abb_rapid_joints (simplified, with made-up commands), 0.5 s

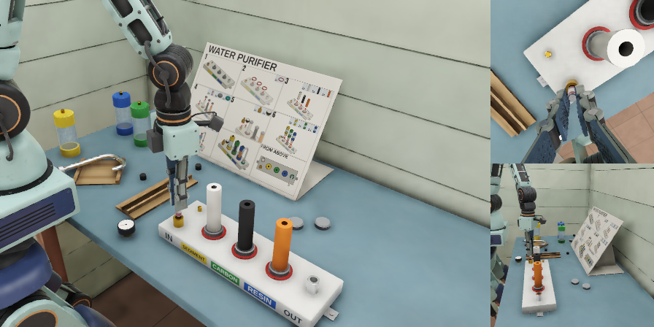R joints 16 12 -33 137 13 33 -39, 248 -230 943, 0 0 -100, -34 -94 0, 11. Torso joints 377. Base. Camera -239 -770 1471, 68 52 -52, 63 -78 4
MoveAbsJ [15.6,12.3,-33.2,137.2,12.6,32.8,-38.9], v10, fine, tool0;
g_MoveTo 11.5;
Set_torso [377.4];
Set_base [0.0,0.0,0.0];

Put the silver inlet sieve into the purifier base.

MoveAbsJ [15.7,16.4,-33.4,138.1,18.9,29.0,-44.8], v50, fine, tool0;
g_MoveTo 8.2;
